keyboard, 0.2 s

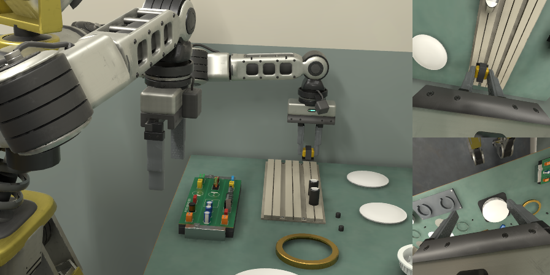R -48 342 850, 0 100 0, 20 0 98, 110. L 259 536 1449, 0 100 0, -99 0 12, 27. Base. Camera 1411, 1 33 94, 100 -2 0

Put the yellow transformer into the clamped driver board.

L> a32 r11 s28 x27
